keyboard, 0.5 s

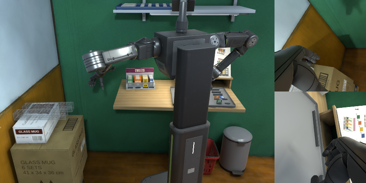R 525 723 1732, 32 91 27, -60 -3 80, 29, tips 13 11 91, 13 68 92, 5 37 62, -8 34 55, -18 33 49. L -261 620 1506, 0 100 0, 72 0 -69, 81, tips 13 10 103, 18 -89 104, 3 -90 105, -11 -90 102, -24 -88 86. Base. Camera 802, 0 40 92, 100 0 0

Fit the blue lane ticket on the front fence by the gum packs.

R> d39 r1 s7 k1 e42 j9 x2 thumb 0 1 0 index 0 -1 1 middle 0 0 1 ring -1 0 0
